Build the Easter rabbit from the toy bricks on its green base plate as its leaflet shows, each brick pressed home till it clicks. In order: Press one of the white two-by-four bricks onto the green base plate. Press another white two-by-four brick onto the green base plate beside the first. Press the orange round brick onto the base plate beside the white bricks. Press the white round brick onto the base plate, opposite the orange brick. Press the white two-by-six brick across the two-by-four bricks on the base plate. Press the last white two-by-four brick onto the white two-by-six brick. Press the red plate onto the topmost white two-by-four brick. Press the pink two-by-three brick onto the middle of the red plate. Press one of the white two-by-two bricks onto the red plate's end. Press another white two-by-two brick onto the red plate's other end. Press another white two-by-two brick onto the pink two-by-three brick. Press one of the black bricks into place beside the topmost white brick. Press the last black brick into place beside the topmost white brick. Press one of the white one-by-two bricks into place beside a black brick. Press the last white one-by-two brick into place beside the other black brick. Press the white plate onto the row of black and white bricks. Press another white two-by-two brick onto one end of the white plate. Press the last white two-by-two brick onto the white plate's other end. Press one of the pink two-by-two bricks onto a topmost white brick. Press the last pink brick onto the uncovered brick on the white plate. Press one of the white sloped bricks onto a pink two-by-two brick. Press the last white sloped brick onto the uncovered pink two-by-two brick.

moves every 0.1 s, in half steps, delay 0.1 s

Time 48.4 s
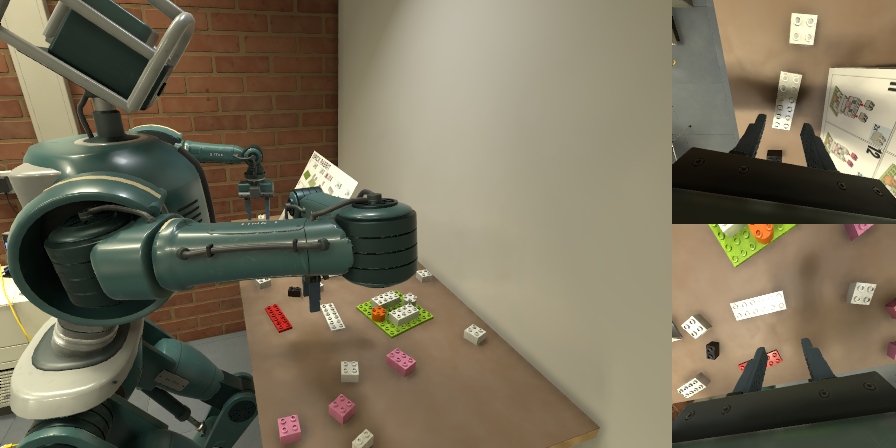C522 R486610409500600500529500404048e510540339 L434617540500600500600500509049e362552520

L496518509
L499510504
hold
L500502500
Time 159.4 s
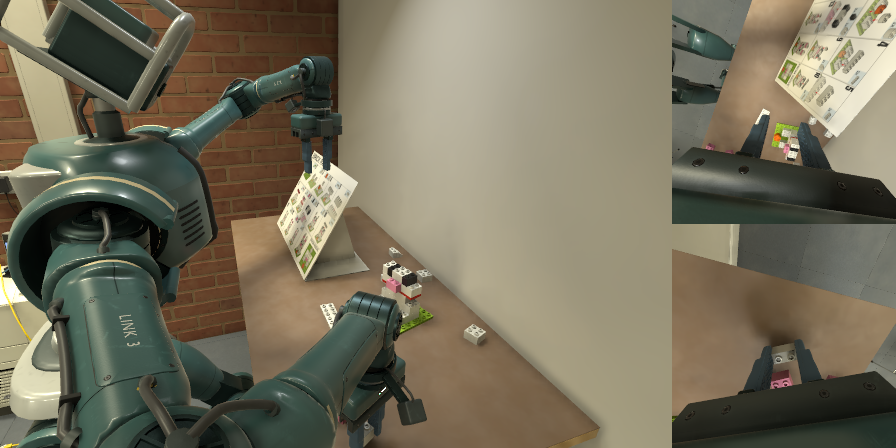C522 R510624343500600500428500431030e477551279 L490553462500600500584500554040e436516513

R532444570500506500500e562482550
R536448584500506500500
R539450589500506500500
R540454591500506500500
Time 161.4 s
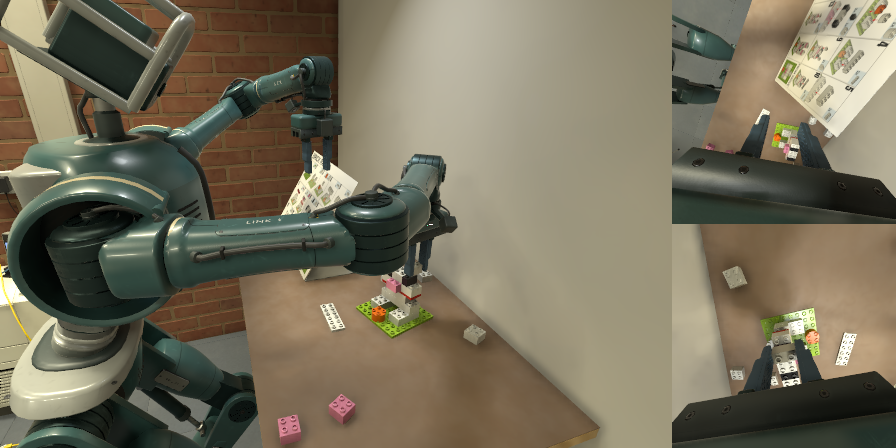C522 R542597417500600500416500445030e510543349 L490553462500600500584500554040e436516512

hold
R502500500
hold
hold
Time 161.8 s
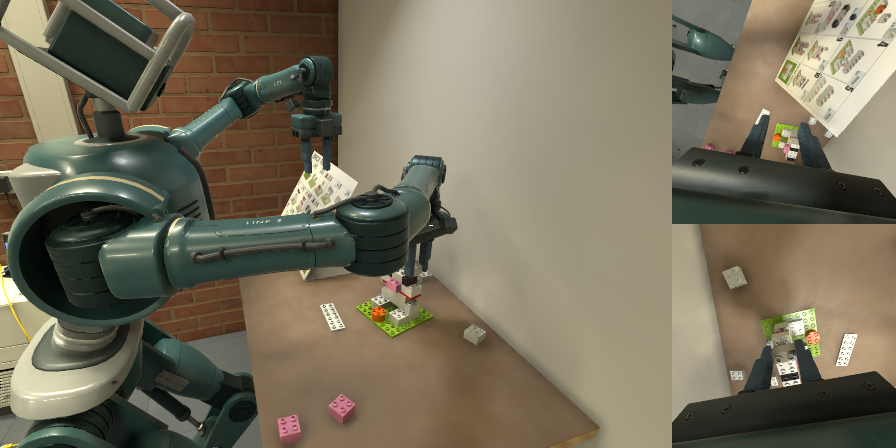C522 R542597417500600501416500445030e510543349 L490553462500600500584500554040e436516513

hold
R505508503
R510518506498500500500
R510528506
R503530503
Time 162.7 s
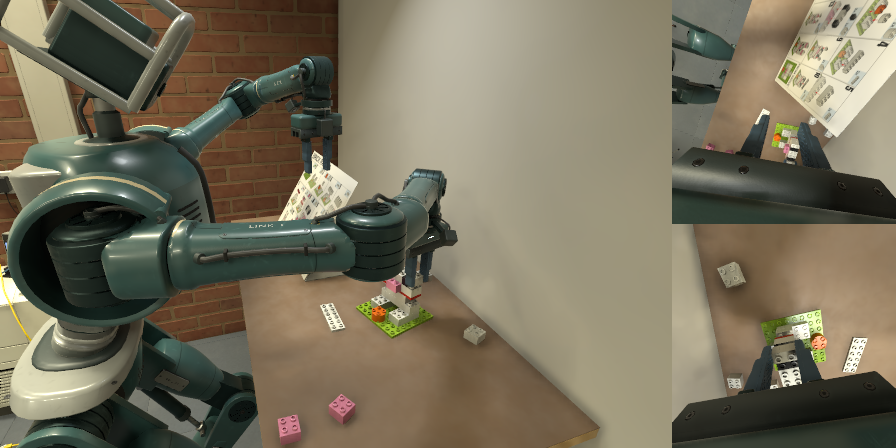C522 R544605418500600500416500445030e510546352 L490553462500600500584500554040e436516513

hold
R500502500
R502502501
R503502503
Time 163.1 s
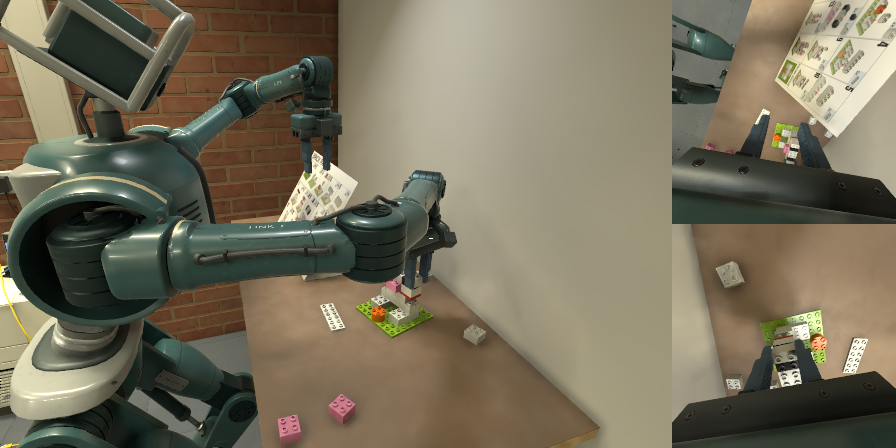C522 R543605418500600500416500445030e510547351 L490553462500600500584500554040e436516513

R502502501
R500502500
R500506498
R500508498
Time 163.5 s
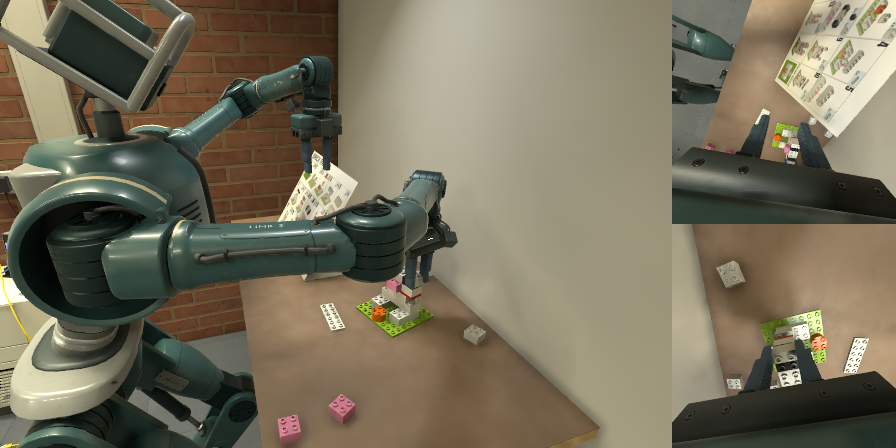C522 R544605418500600500416500445030e510547352 L490553462500600500584500554040e436516513

R500512498
R500514498
hold
hold
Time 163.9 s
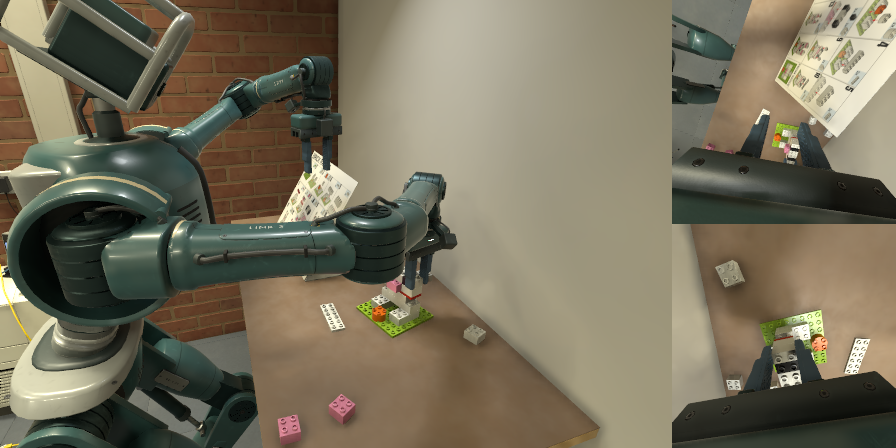C522 R544606418500600500416500445030e510547352 L490553462500600500584500554040e436516513

R500504498
R500500498
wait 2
R500500500
hold
R500500500500500500510
hold
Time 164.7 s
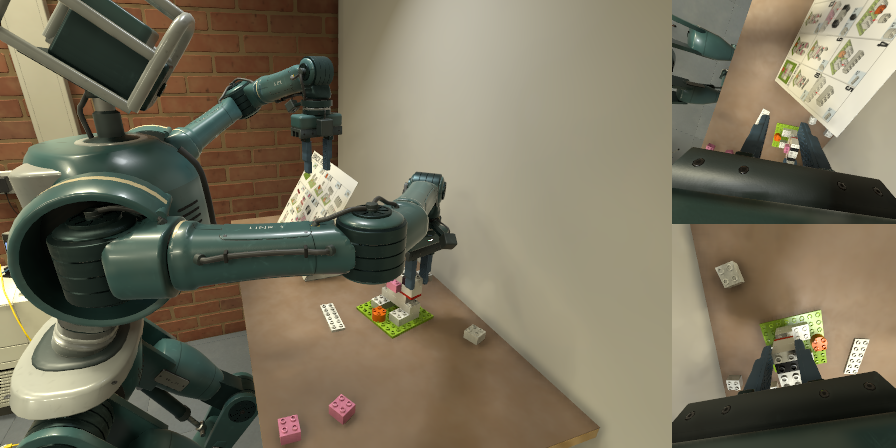C522 R544606418500600500416500445032e510547351 L490553462500600500584500554040e436516513

hold
hold
R500498500
R500486500
R496470501
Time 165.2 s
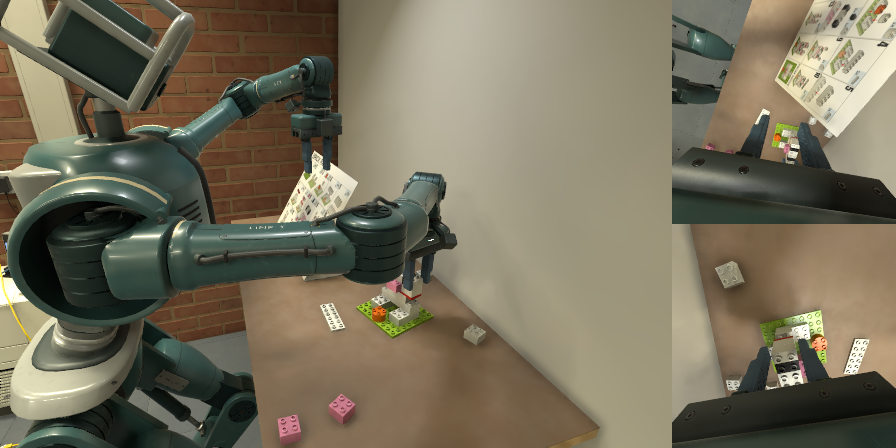C522 R544606418500600500416500445040e510547351 L490553462500600500584500554040e436516513

R484458502500504500500
R466456503500508500508
R439470503500510500500e500474477
R416488503500512500500e501486473
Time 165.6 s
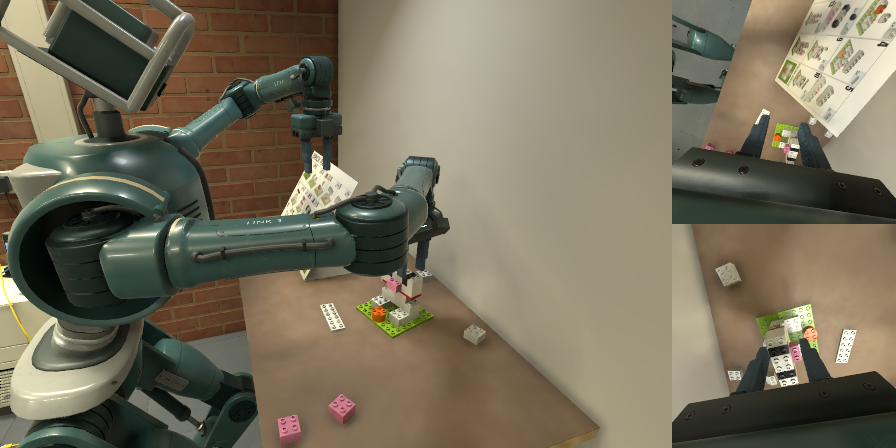C522 R538597418500600500414500449047e510543350 L490553462500600500584500554040e436516513

R404504504500512500500e501494479
R404514504500514502500e501500487
R404526504499514502500e501508496
R408534505500514500500
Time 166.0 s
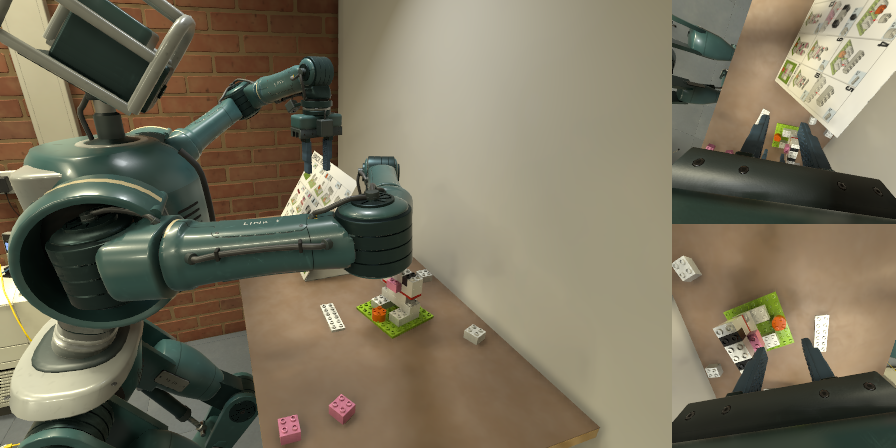C522 R516599419500600500409500458048e510542345 L490553462500600500584500554040e436516512

R413548506500512500500
R425556505500512502500
R441562503500512502500
R461560502500510500500
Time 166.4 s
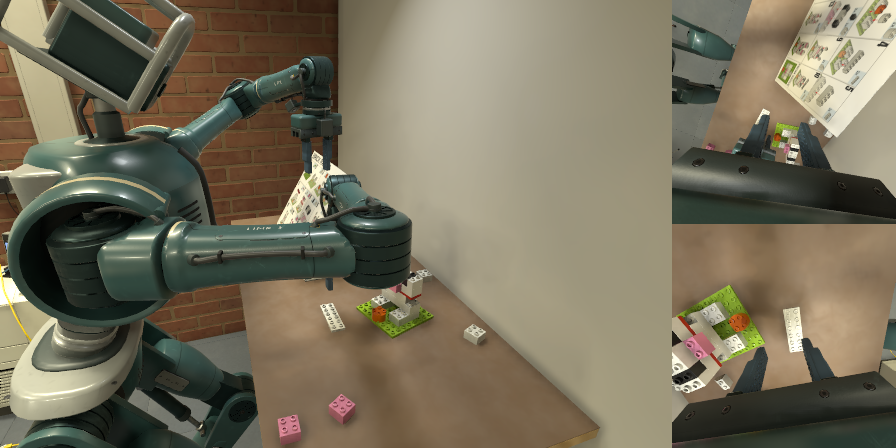C522 R500610420500600500406500467048e510547346 L490553462500600500584500554040e436516512

R480550501500506500500
R490538501500504500500
R496526501
R498516500
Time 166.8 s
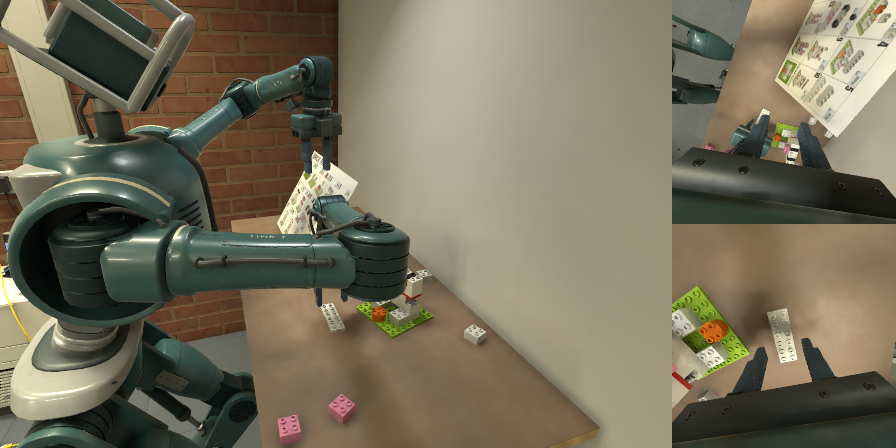C522 R497619420500600500405500470048e510552348 L490553462500600500584500554040e436516512

hold
R500502500
hold
R500502500
hold
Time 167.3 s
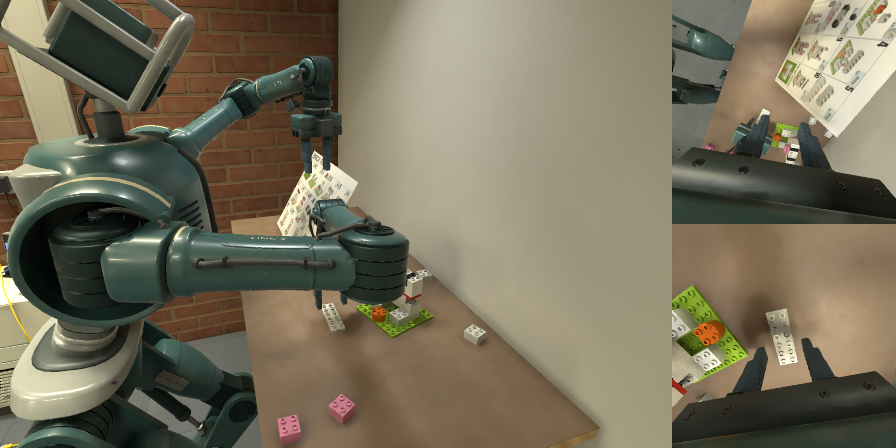C522 R497620420500600500405500470048e510552348 L490553462500600500584500554040e436516512

hold
hold
R502512500500502500500
R504526501
R502538501
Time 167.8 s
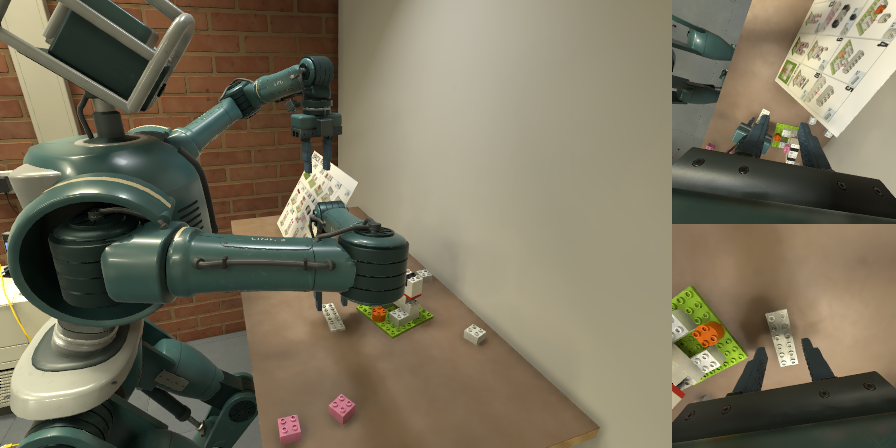C522 R497623420500600500404500471048e510554348 L490553462500600500584500554040e436516512

R502540501
R500532500
R500516500
hold
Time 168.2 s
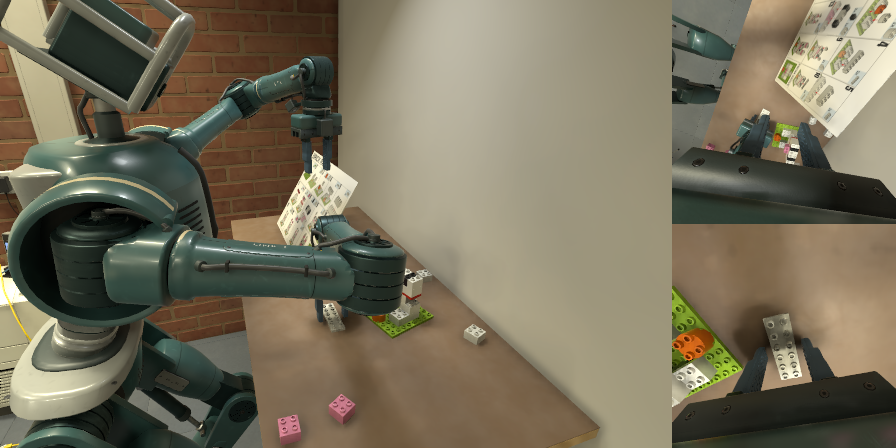C522 R497629420500600500404500471048e509557349 L490553462500600500584500554040e436516512

hold
R500500500500502500472
hold
hold
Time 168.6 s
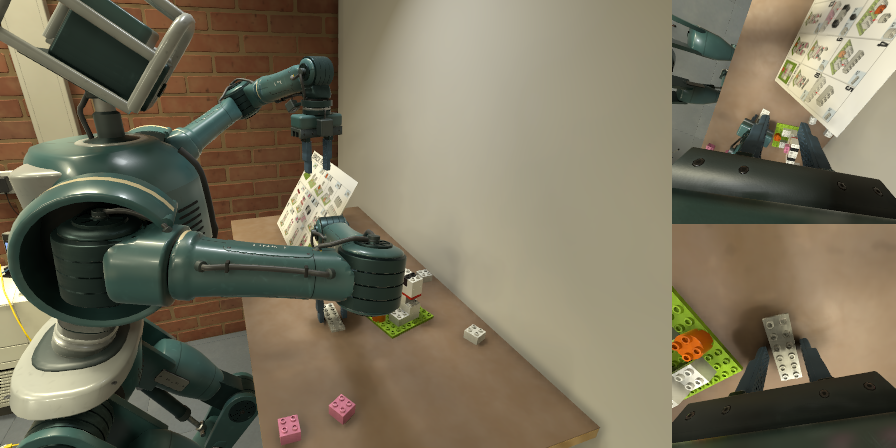C522 R497629421500600500404500471039e509557349 L490553462500600500584500554040e436516512

hold
hold
hold
R500498500
R500484500500498500500
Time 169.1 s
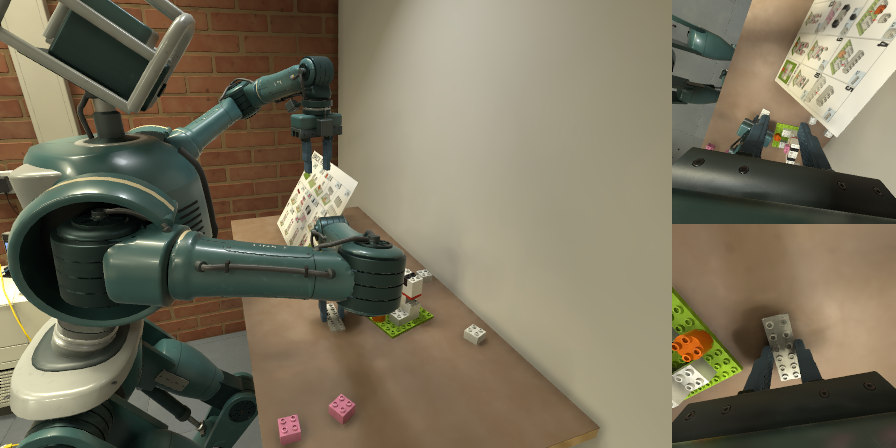C522 R497629420500600500404500472031e509557349 L490553462500600500584500554040e436516512

R502466501500496500500
R509448502500494500500
R519434501500490500500
R540422502500486502500
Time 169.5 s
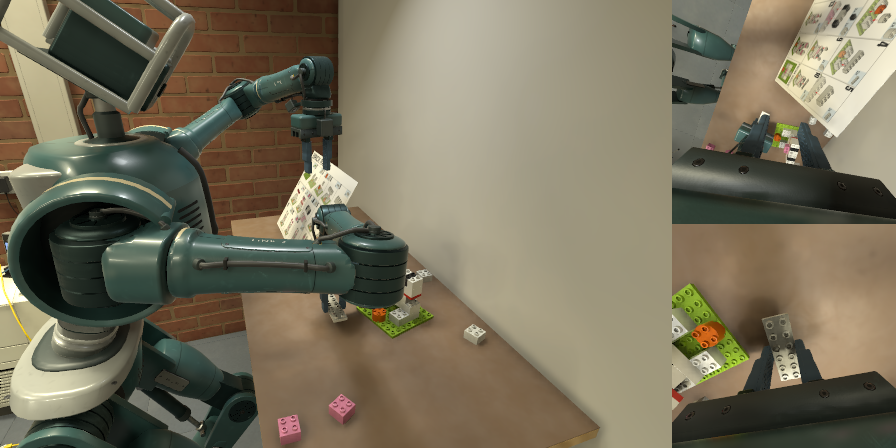C522 R499619421500600500406500467031e510552348 L490553462500600500584500554040e436516512

R561418503499486502500
R578424507498486500500
R587436509500484500500
R595446509500484500500
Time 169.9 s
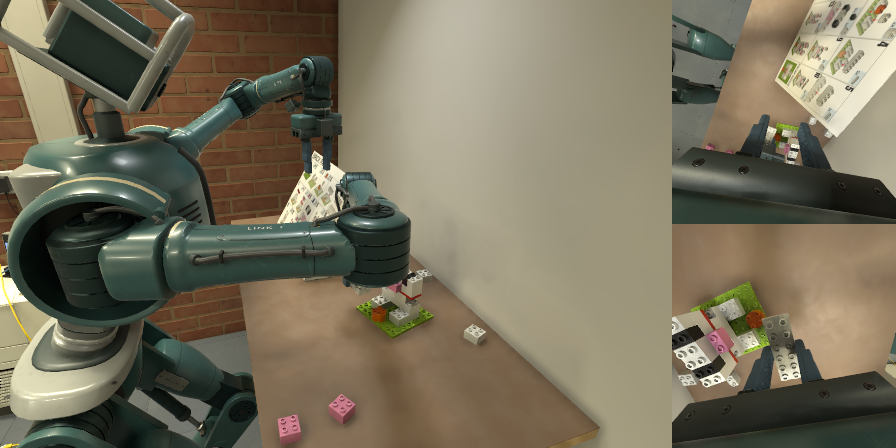C522 R515603422499600500410499457031e510544348 L490553462500600500584500554040e436516512

R599456508500484498500
R589470508501486498500
R581482508501488498500
R562498507500490500500
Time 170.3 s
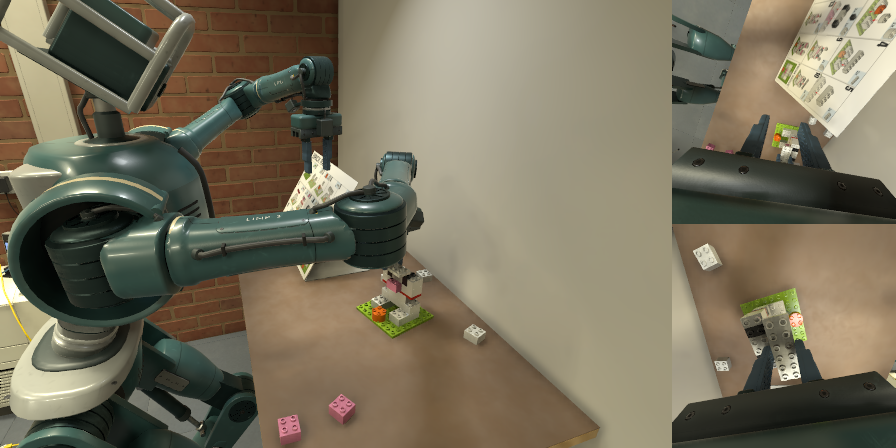C522 R532597424499600500414499449031e510542351 L490553462500600500584500554040e436516512

R540512504
R521516501500498498500
R508514500
R502508501
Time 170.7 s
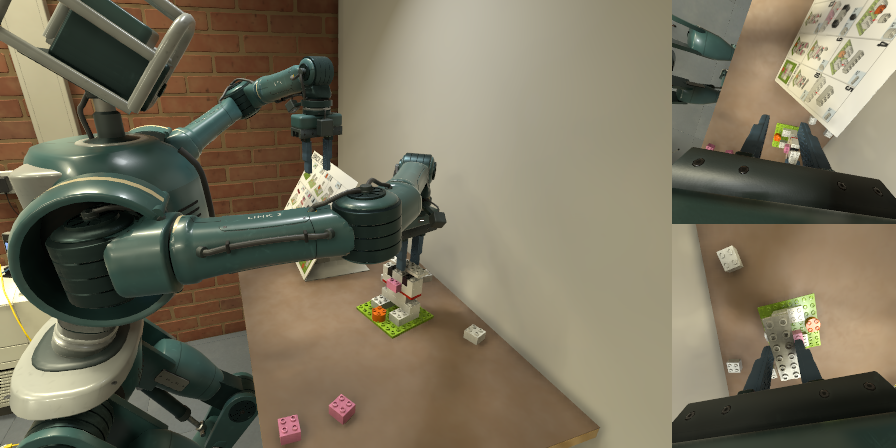C522 R540598424500600500416499445031e509543356 L490553462500600500584500554040e436516512

hold
R500502500
hold
hold
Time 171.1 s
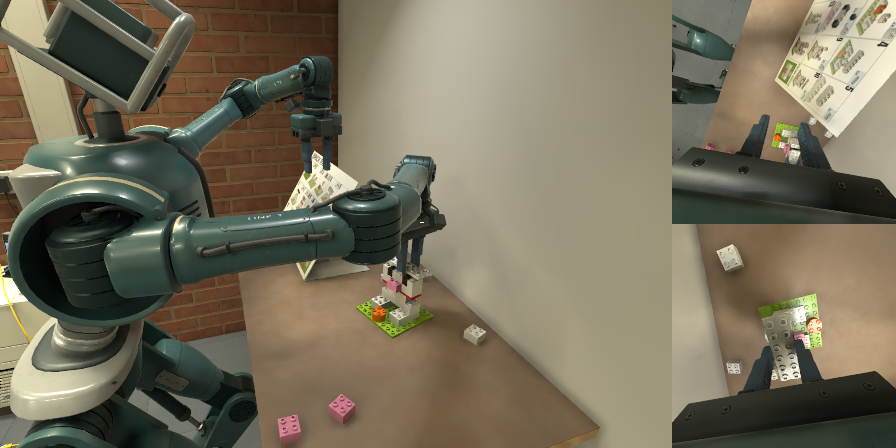C522 R540599424500600500416500445031e509543356 L490553462500600500584500554040e436516512

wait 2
R496502507
R491504513
R489506515502498500500
R491506513
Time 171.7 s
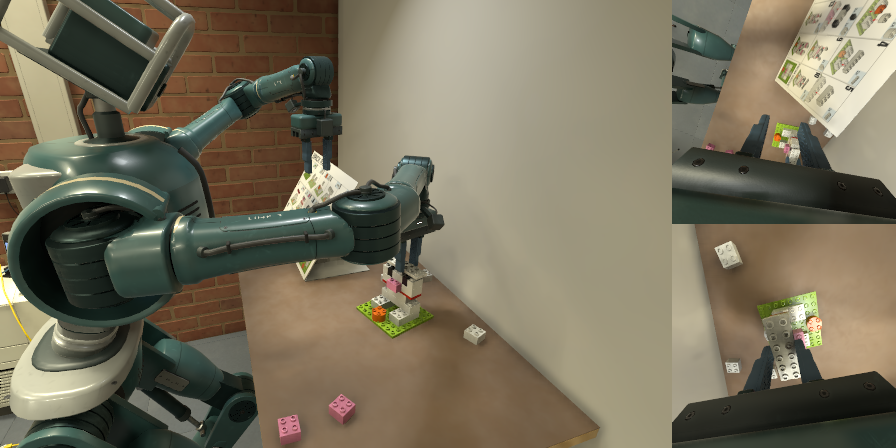C522 R539600426500600500416499445031e509544357 L490553462500600500584500554040e436516512

R496506507
R498506500
R500506498
R499504496
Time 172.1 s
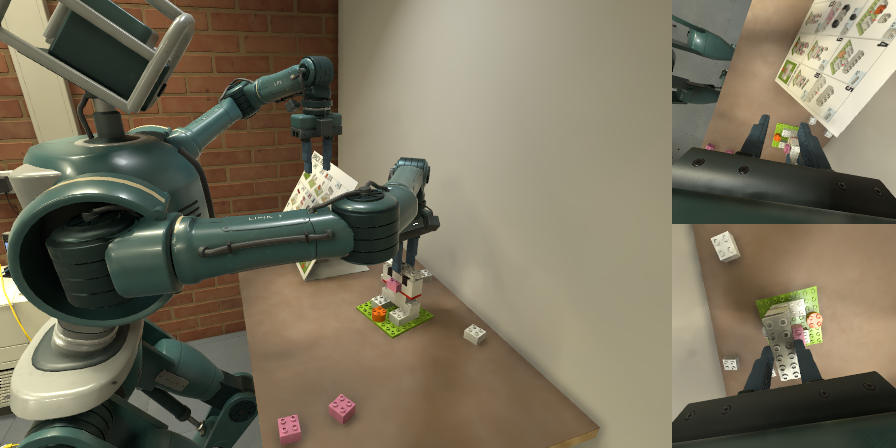C522 R538601427500600501417500445031e509544358 L490553462500600500584500554040e436516512

hold
R501502498
R504504501
hold
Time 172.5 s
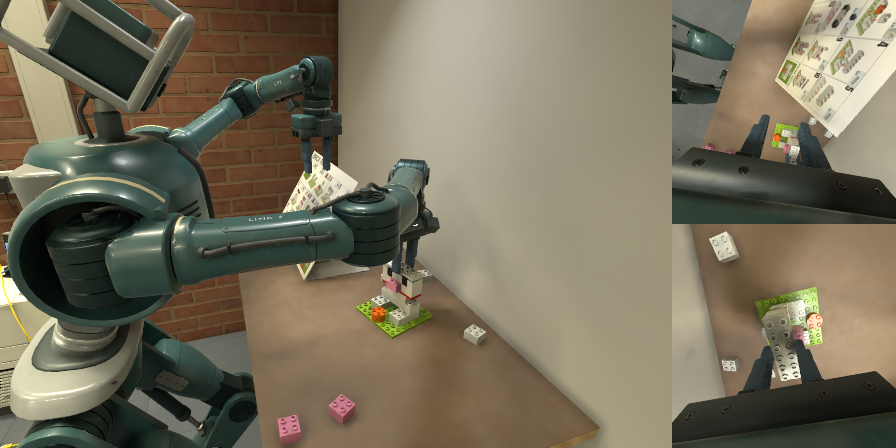C522 R538601427500600501417500445031e509545358 L490553462500600500584500554040e436516512

R501504504
R497506503
R498514500
R498522500
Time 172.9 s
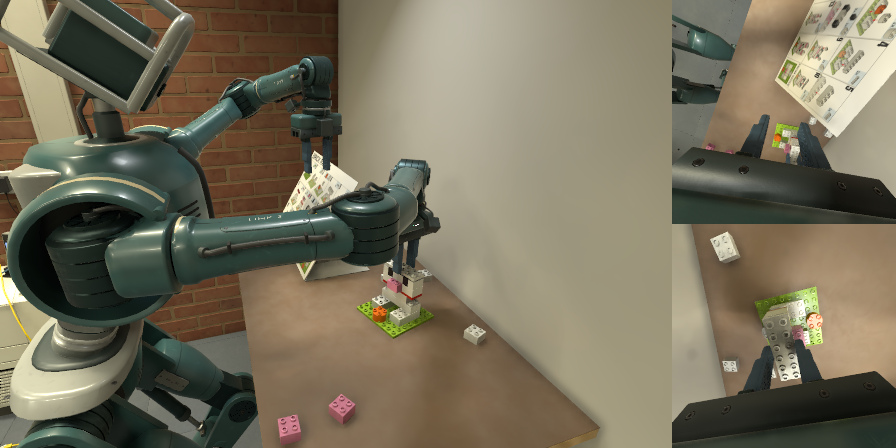C522 R538601427500600500417500445031e509545358 L490553462500600500584500554040e436516512

R500532498
R500540498
R500542498
R498538499
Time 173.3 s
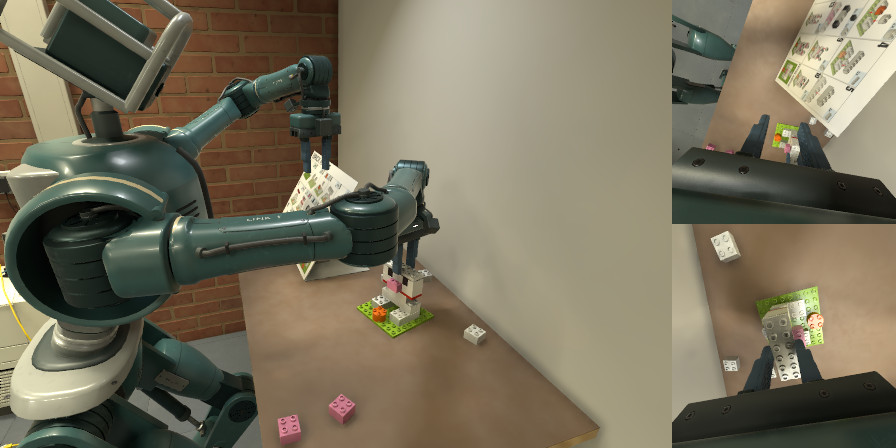C522 R538602427501600501417502445031e509545358 L489553462500600500584499554040e436516513

R498520499
R498506499
R498504499
hold
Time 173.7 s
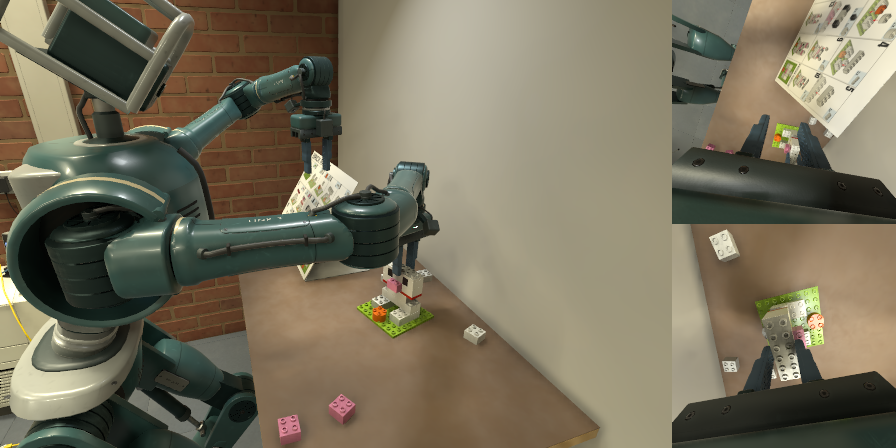C522 R538603427501600501417501445031e509545357 L490553462500600500584500554040e436516513

hold
hold
R500502500
hold
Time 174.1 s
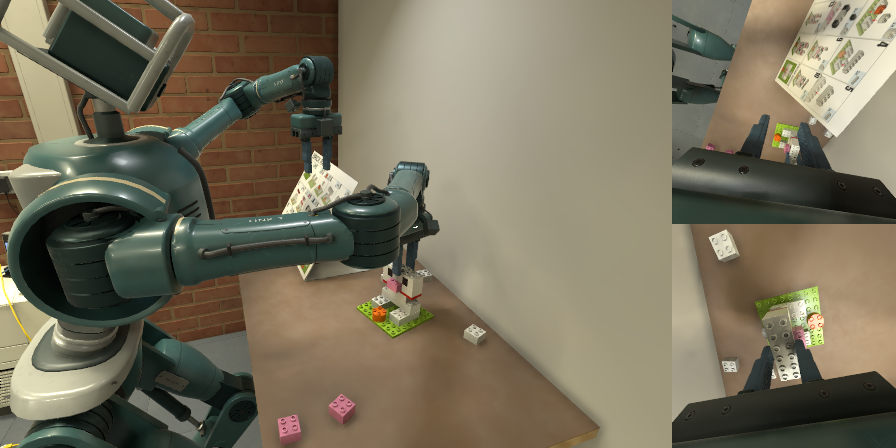C522 R538603427500600501417501445031e509545357 L490553462500600500584500554040e436516512

R500500498
R498500499498500500510
hold
hold
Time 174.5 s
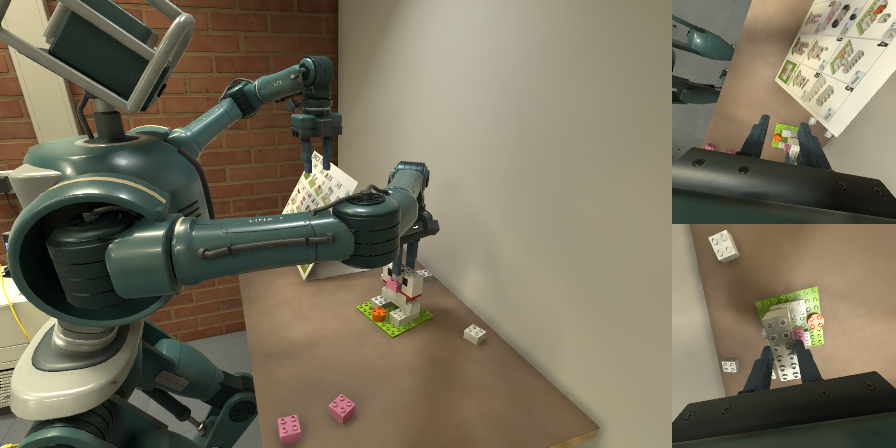C522 R538603427500600501417501445039e509545357 L490553462500600500584500554040e436516512

hold
R500498500
R500486500
R499470496500498500500
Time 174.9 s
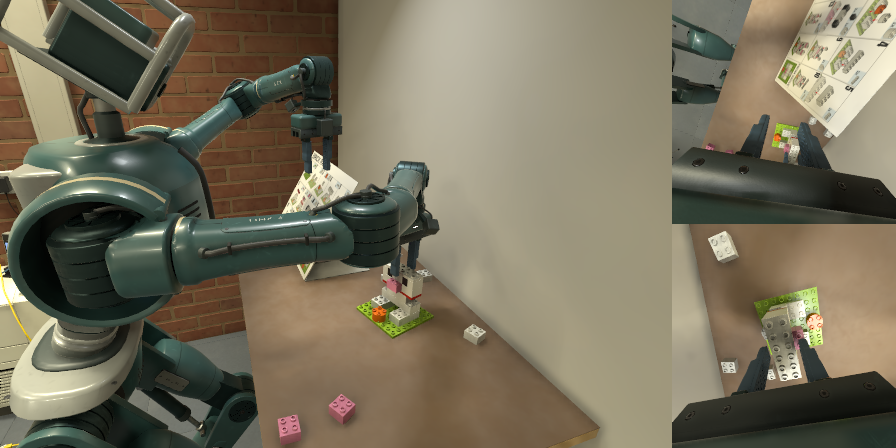C522 R538602427500600500417500445041e509545358 L490553462500600500584500554040e436516512

R495460479500494500500
R491458455500490502508
R484460430500486502500
R480466412498484500500
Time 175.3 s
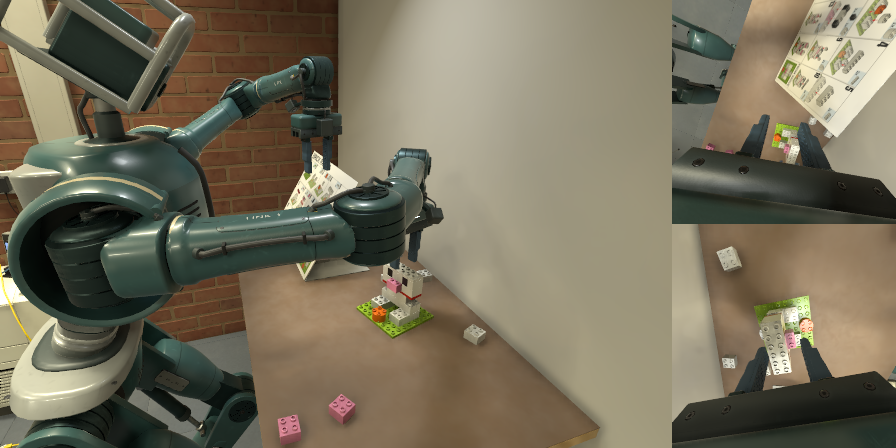C522 R536594421500600501420500441048e509541352 L490553462500600500584500554040e436516512

R475474403498484500500
R475482401499484502500e491488401
R477486411499484502500e485486411
R481488426498486500500e483490426
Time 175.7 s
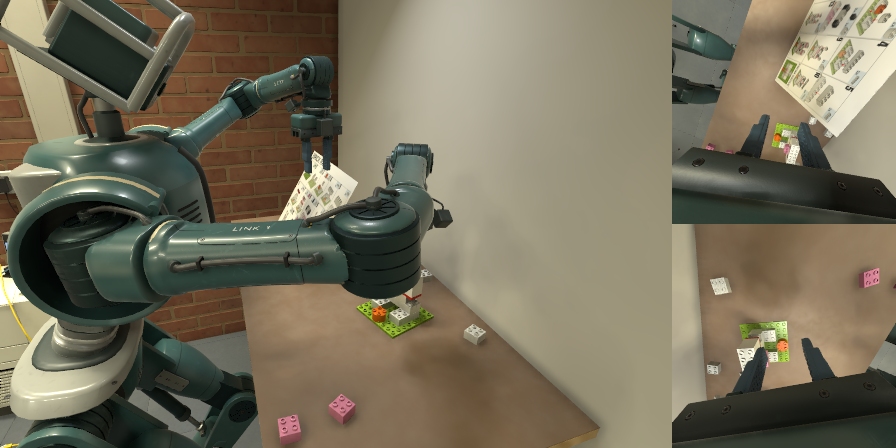C522 R531589400500600500427500431049e509539332 L490553462500600500584500554040e436516513

R486494446498490500500e487500450
R492496463499494502500 L500500500
R495498481
hold
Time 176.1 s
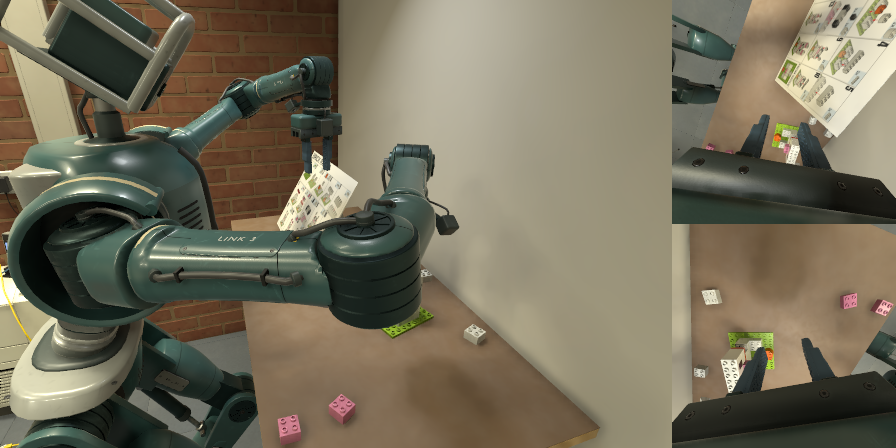C522 R529587390499600499432499427049e506538319 L490553462500600500584500554040e436516513

hold
hold
B500501500
B500505500
B500509500
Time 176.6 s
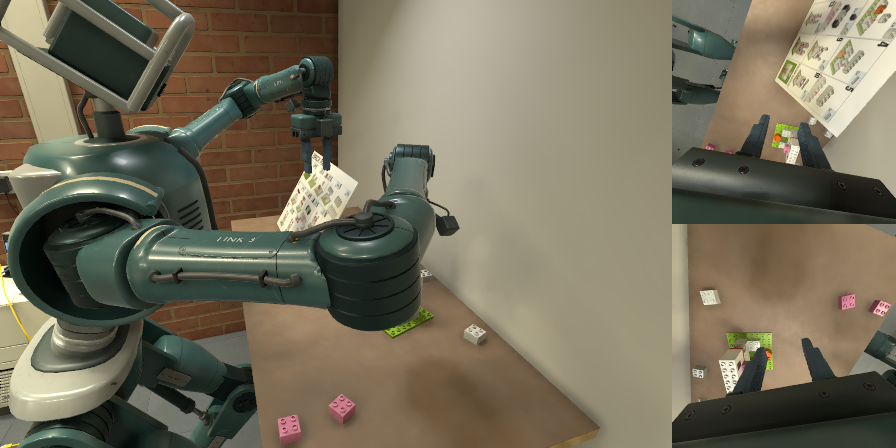C522 R528587390499600499432499427049e506538320 L490553462500600500584500554040e436516513

B501514500
B502519500
B503524500
B503528500
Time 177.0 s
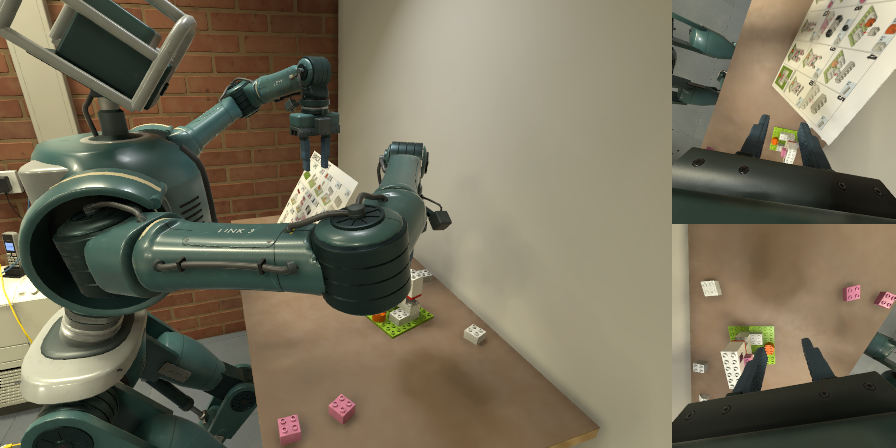C522 R527587396499600499432499427049e505538325 L488553468500600500584500554040e435516518

B504531500
B504533501
B504535501
B504536500
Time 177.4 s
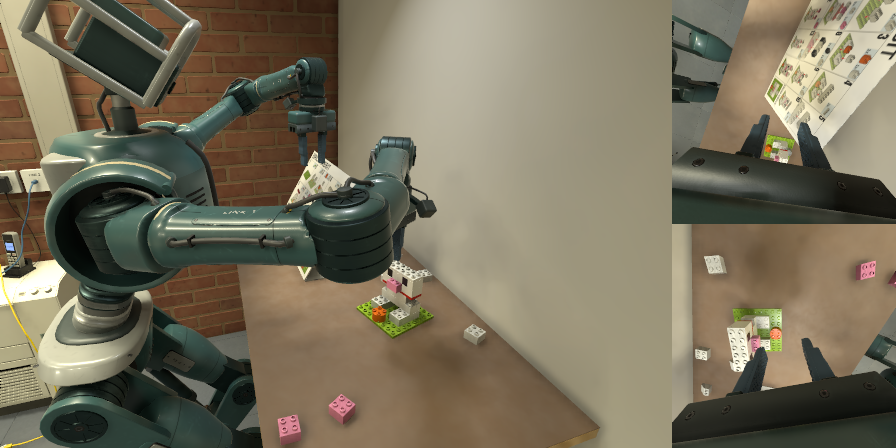C522 R525587410499600499432499427049e503538337 L486553482500600500584500555040e433516531

B504537500
B504538500
B504538500
B504537500
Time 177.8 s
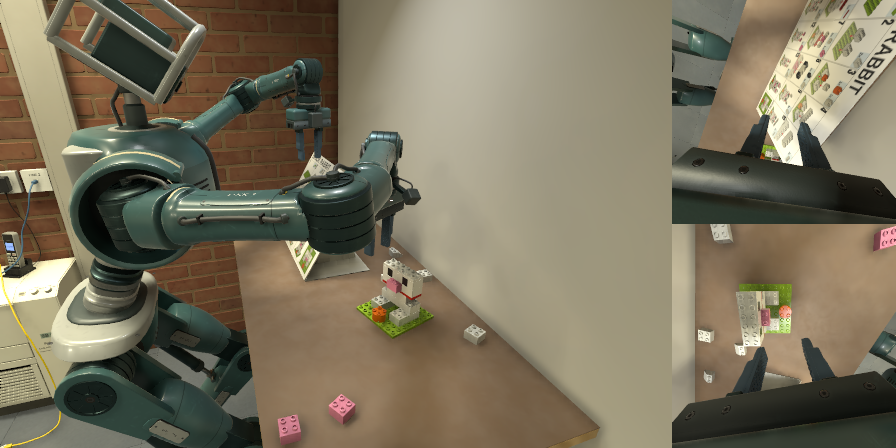C522 R522587426499600499432499427049e500538353 L483553498500600500584500555040e430516546

B504535501
B503532501
B503529500
B503526500
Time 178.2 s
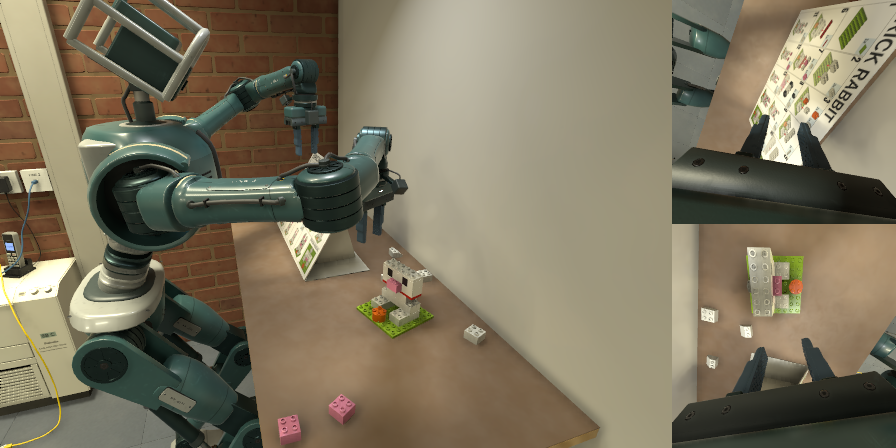C522 R519587440499600499432498427049e497538368 L480553512500600500584500555040e427516561

B503522500
B502518500
B501513500
B500508500
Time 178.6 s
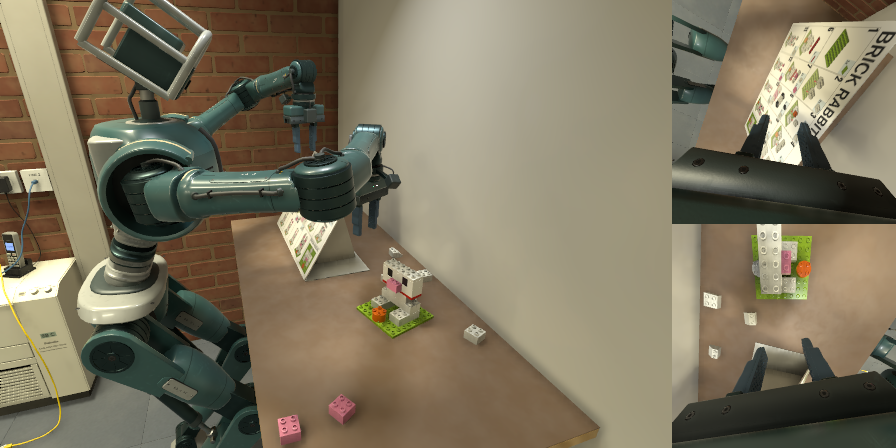C522 R517587450499600499432498427049e495538379 L478553522500600500584500555040e425516572

hold
hold
hold
hold
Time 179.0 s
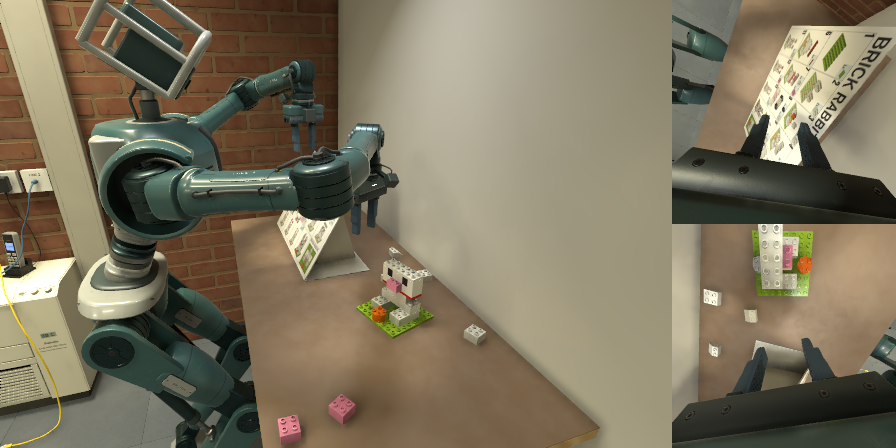C522 R517587450499600499432499427049e494538380 L478553522500600500584500555040e424516573

hold
R509502494500494498500
R520504489501488498500
R533508483501482496500
R543510481503478495500
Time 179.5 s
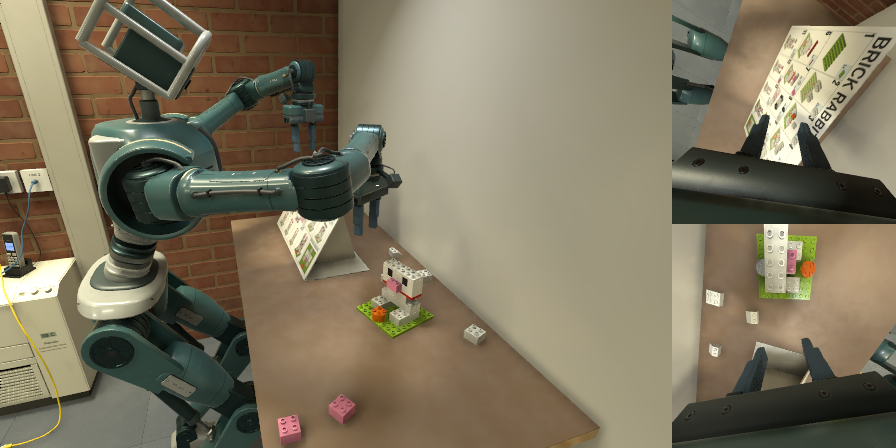C522 R519588449500600500436500423049e494538378 L478553522500600500584500555040e424516573

R555516482502470493500
R564520484502466491500
R570522490499464490500
R570522499499464490500
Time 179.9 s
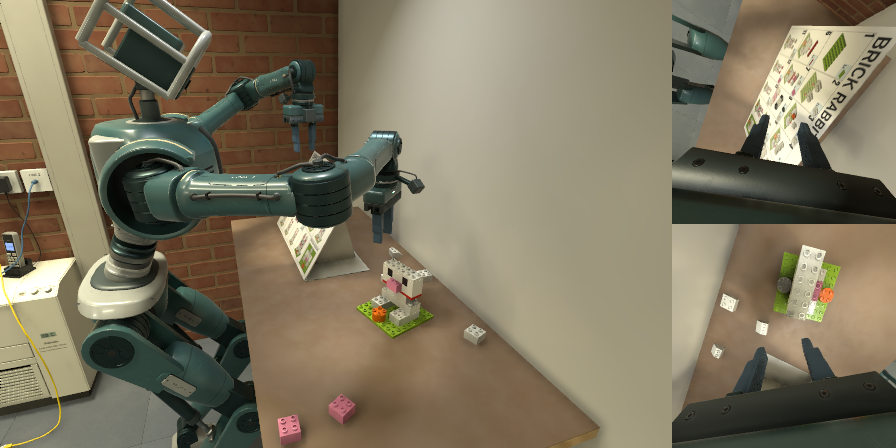C522 R532591445505600502455504411049e494541378 L478553522500600500584500555040e424516573

R567526510499462490500
R565530519501462489500
R561532528501464489500
R556534535499464488500
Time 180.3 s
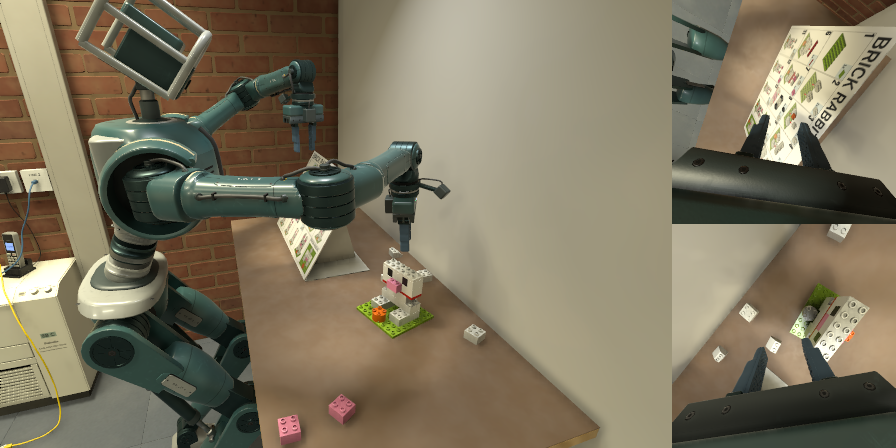C522 R544596447511599503478506403049e496543383 L478553522500600500584500555040e424516573

R550538541497464488500
R542542543497464488500
R536546544497464488500
R529550542497464488500
